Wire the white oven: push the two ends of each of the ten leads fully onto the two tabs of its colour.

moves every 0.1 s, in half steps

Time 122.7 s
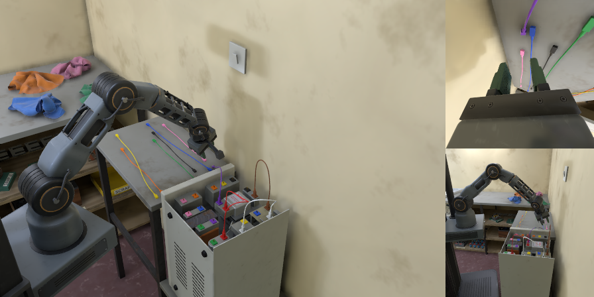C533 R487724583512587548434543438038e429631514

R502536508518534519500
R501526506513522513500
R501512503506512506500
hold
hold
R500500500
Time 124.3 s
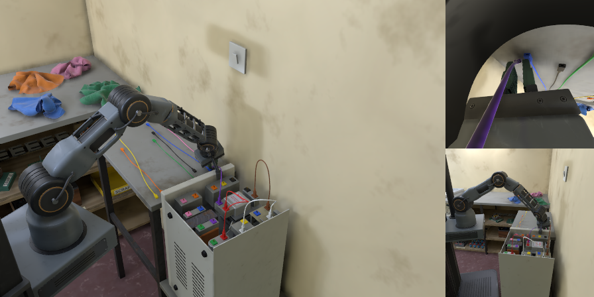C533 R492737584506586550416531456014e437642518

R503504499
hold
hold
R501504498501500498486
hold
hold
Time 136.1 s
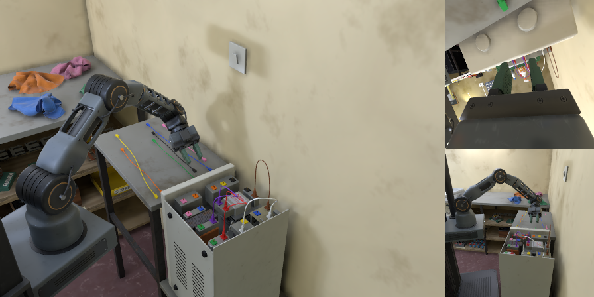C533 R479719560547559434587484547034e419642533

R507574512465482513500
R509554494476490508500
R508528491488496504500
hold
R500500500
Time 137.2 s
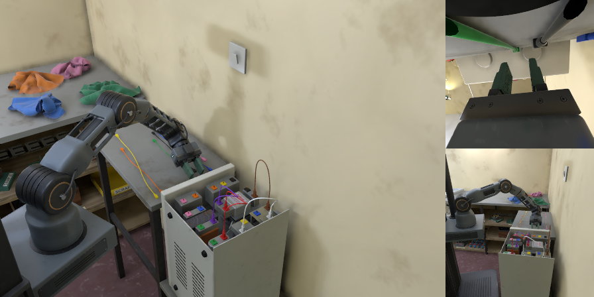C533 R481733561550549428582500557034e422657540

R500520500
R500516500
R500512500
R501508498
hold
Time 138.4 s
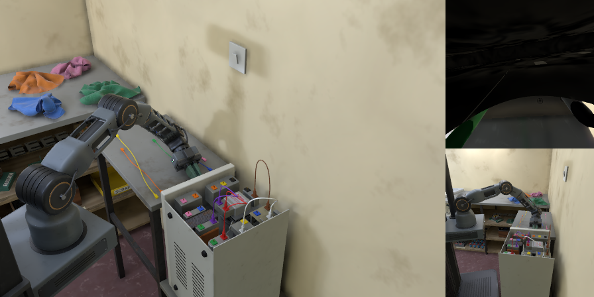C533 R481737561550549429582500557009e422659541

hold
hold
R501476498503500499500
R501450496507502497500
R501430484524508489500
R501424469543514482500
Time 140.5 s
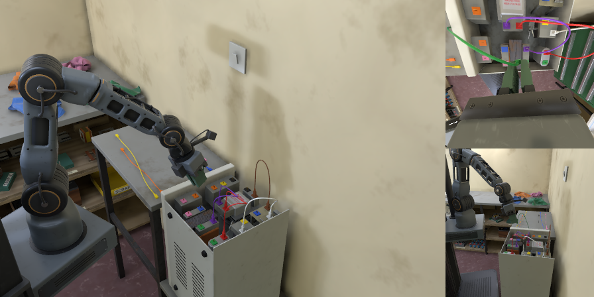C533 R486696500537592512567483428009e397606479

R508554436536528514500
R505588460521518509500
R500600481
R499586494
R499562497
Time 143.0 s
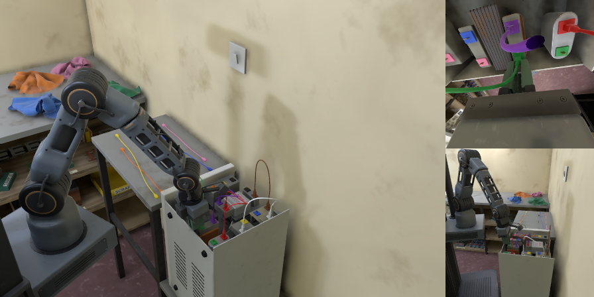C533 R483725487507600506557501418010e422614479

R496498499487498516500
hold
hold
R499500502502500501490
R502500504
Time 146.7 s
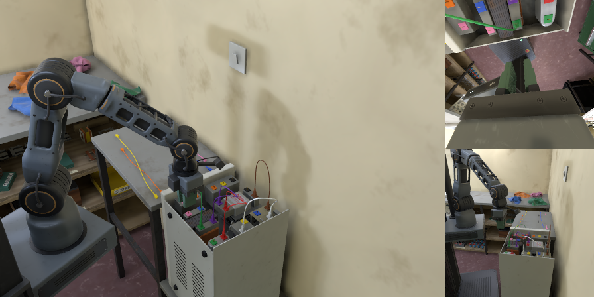C533 R477697483501600501557500418018e405607477

R500380522502500497500
R500420562502500497500
R501464604502500497500
R502496628504500498500
R501508634504500498500
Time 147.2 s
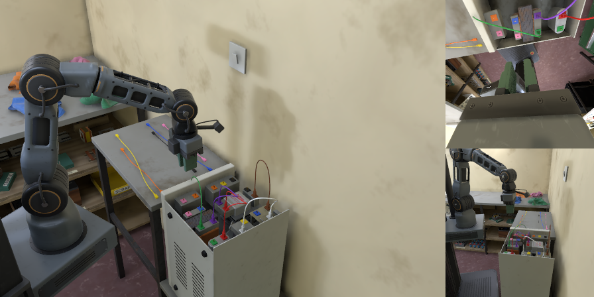C533 R477683506504600503557500418018e398606480

R499512633502500497500
R500514631503500495500
R500514620
R500512605504500498500
R501508582504500498500
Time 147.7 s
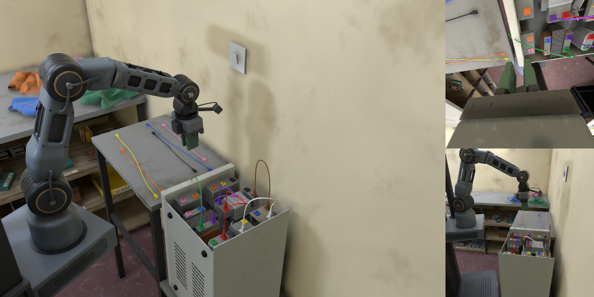C533 R477686536507600505557500418018e406609489

R499506559
R501504532
hold
hold
hold
hold
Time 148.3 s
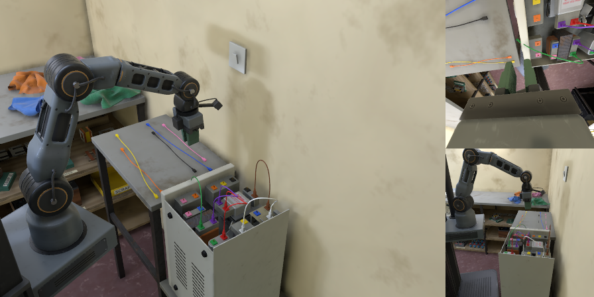C533 R477686542508600506557500418018e408610493

hold
R500502500
hold
hold
hold
R486510507500512500520
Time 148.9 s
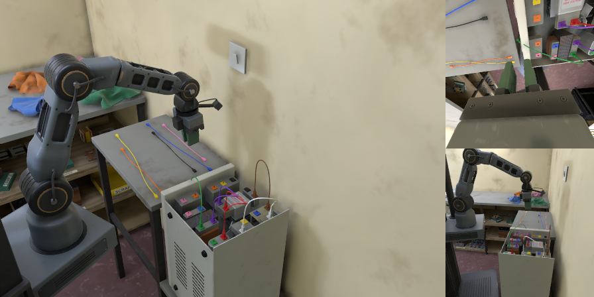C533 R477687542508600506556500417018e408610493

R473522516501526498500
R465542520501544498500
R464558522503556499500
R470578521503564499500
R475590517504568498500
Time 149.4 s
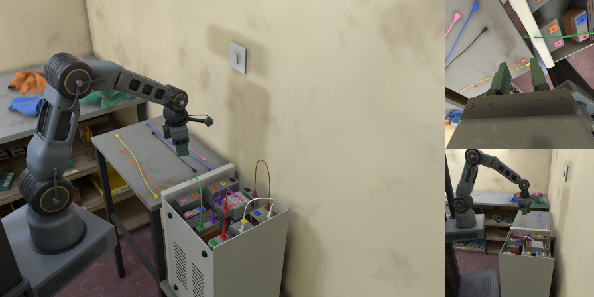C533 R469702548511599503513502401038e408611496

R478594512504570498500
R479592510507570497500
R487588508507566497500
R495580504507560497500
R499562502504546498500
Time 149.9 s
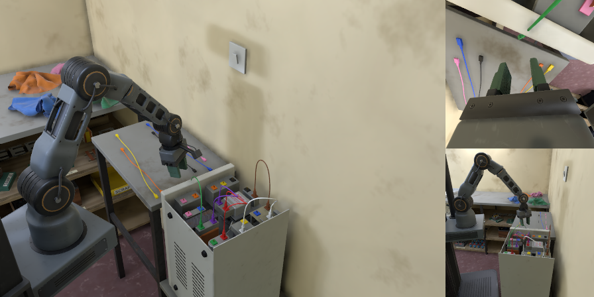C533 R466725550515599501456508410038e414616505

R500542500504532498500
R500520500503516499500
hold
hold
hold
hold
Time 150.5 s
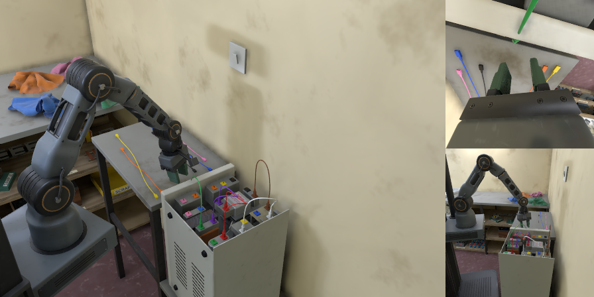C533 R466729550515599501448509415038e416619508

R505502496503504495480
R512504493508508491500
R514506493509508489500
R514506493509508489500
R513506492510508488500
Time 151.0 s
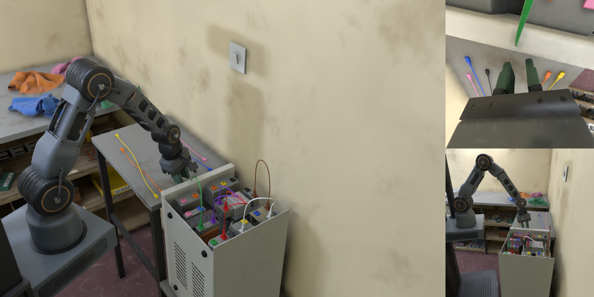C533 R469730548524597507443519420019e416618507

R514504490512508489500
R513506492510508492500
R513506492508506495500
R513508494
R513508494501500498500
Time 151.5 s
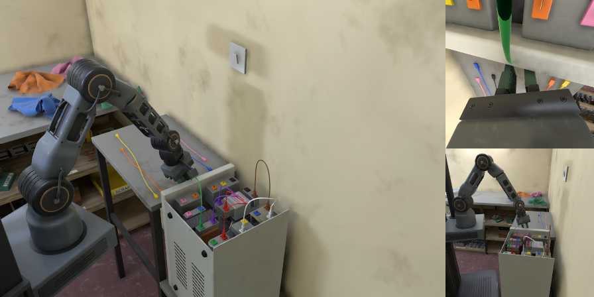C533 R472732546529595512441528424018e417618505

R508506495
hold
hold
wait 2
R502502497500500500482
hold
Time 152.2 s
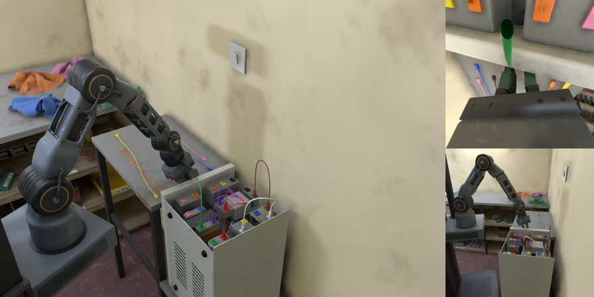C533 R472732546530595512441528425016e418618506

hold
hold
hold
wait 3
R501478498
R498450496500498500500
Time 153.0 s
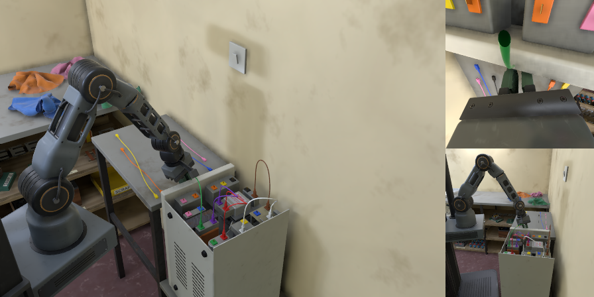C533 R472731546530595512441528424010e417618505

R492422487497490498500
R486406474495478497500
R485398454493466493500
R487404436491458492500
R495428413489456491500
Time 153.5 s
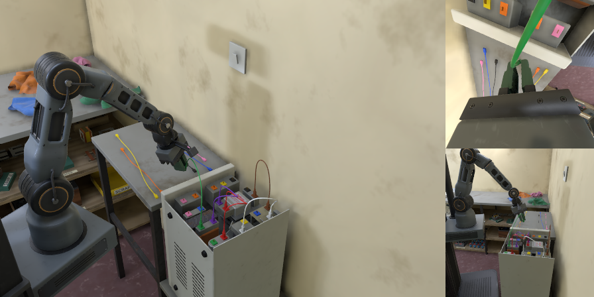C533 R469707537531594515461527412010e402607489

R504452395489456491500
R509466384489458491500
R510470382489458491500
R510472382489458491500
R511472381489460491500
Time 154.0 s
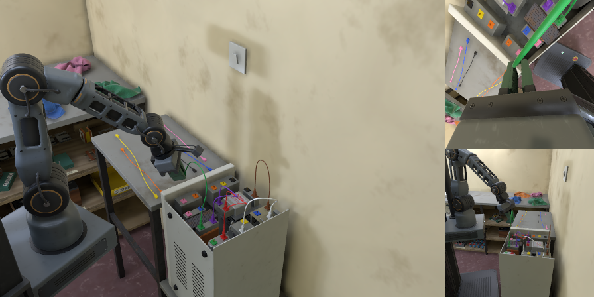C533 R471697507533593519500520402010e387604477

R511472381489460488500
R518472385489458488500
R542474396487456487500
R570480412487454487500
R594498440487456487500
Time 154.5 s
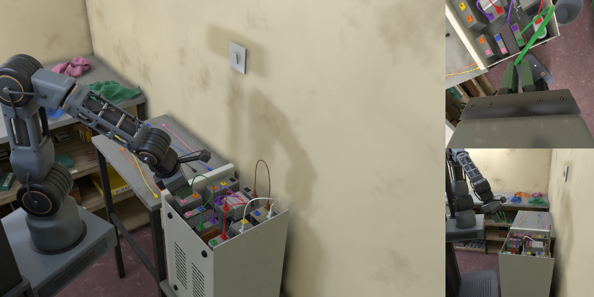C533 R479690479534591523540508409010e388604476

R602522464489462488500
R578562484492476490500
R543598492496488495500
R517610497
R506604499
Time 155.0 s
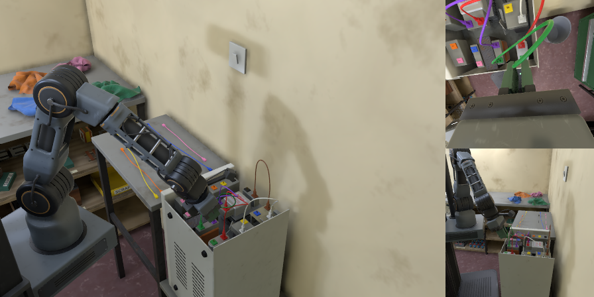C533 R495707474535590525558500418010e412610472

R503582499
R501558498
R500530500
hold
hold
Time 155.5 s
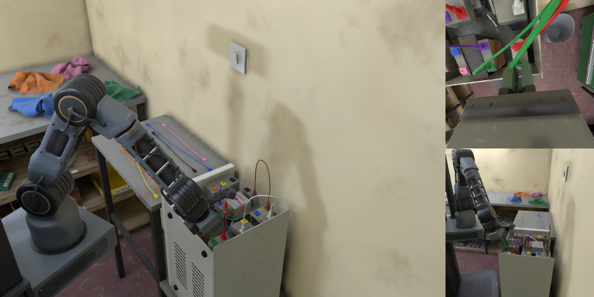C533 R496720474535590525557500418010e421614470

R500500500
hold
R500502500500500500507
R493510496
R487520491497500501500
R487522491
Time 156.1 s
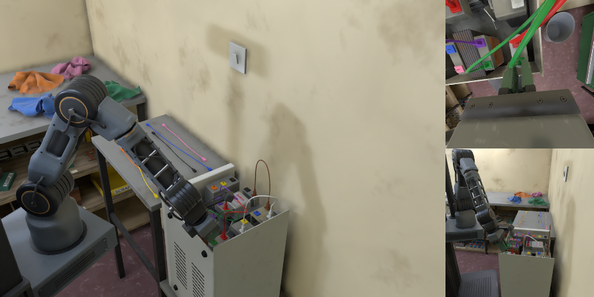C533 R494723473535590524557500418011e422614470

R488520492
R493518496
R497514498
R500510500
R500506500498500503500
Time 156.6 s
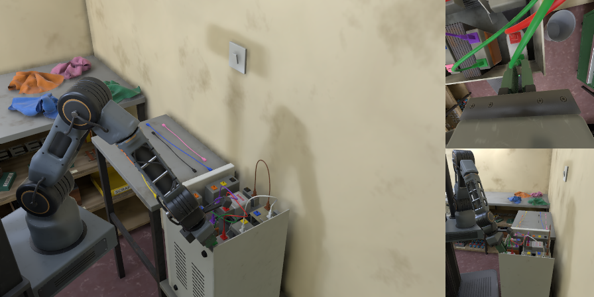C533 R493726472535591524558499418011e424615469

R497502501492500512500
R494500498486500522500
R492500497481500528500
R495498497480500530500
R497498498480500530500
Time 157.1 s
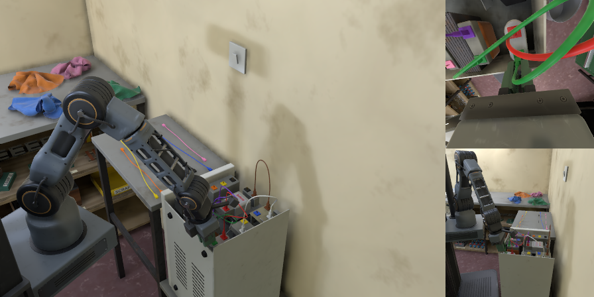C533 R492726471515598511557500418010e425616472

R497498498481500526500
R499496497487500516500
hold
hold
hold
R502500501500500500490
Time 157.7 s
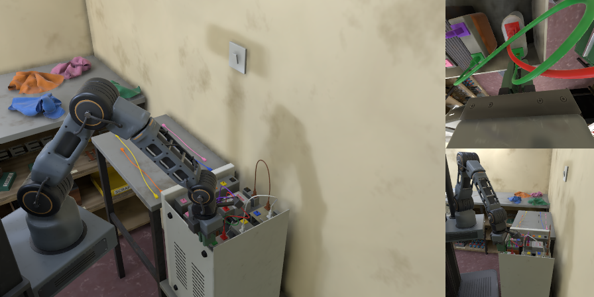C533 R492725471505600503557500418010e428618473

R503500502
hold
hold
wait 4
R500498500
R502488501
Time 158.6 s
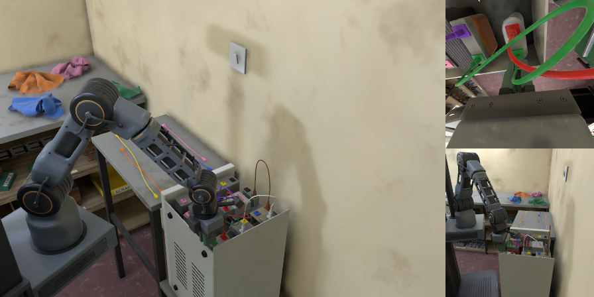C533 R492725471505600503557500418009e428618473

R502480501501500498500
R503480502504500493500
R505488503508500488500
R508494505513500480500
R512496508518500476500
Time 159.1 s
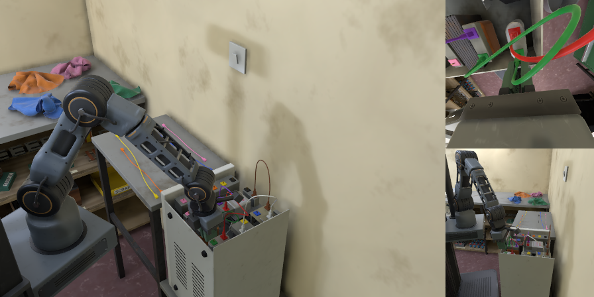C533 R493721472514599509557500418009e424615473

R512494508519500474500
R512494508518502473500
R508494505515502477500
R507496504511500483500
hold
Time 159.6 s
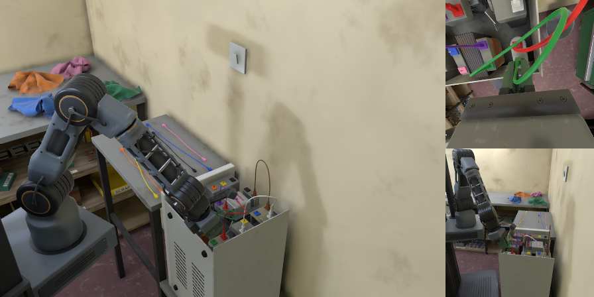C533 R496720474534591523557500418009e421614471

hold
hold
R495504497497500505507
R490510493493500510500
R488512492491500513500
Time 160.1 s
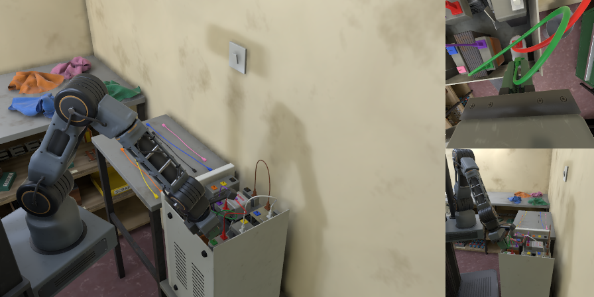C533 R495721473531593521557500418009e422614471

R487512491490500515500
R488512492490500515500
R490512493491500513500
R493512496
R497514498
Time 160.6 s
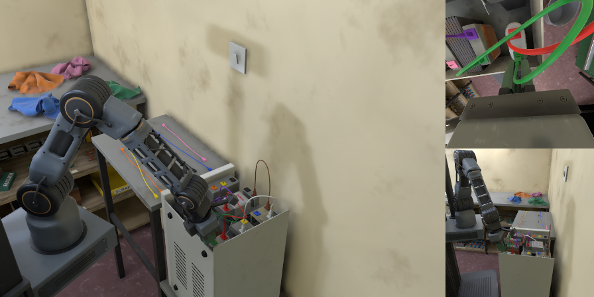C533 R492724472521597514557500418009e424615471

R498512499
R500508500499500502500
R498500499493500510500
R494498498488500518500
R497498498486500522500
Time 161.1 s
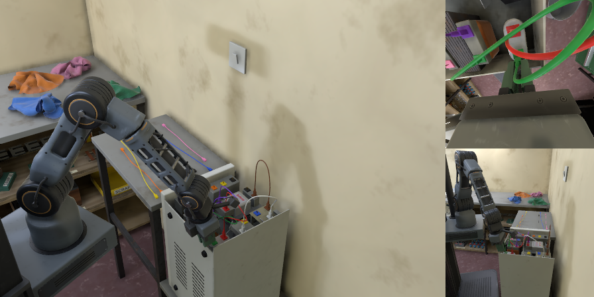C533 R492726471514599510557500418009e426616472

R498496499484500521500
R498498499490500512500
R500498500497500505500
hold
hold
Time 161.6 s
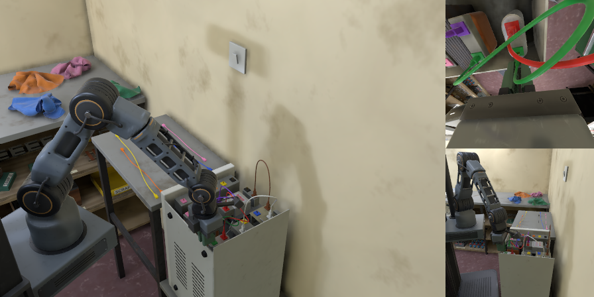C533 R491725471504600503557500418009e428618473

hold
R502500501500500500490
hold
hold
hold
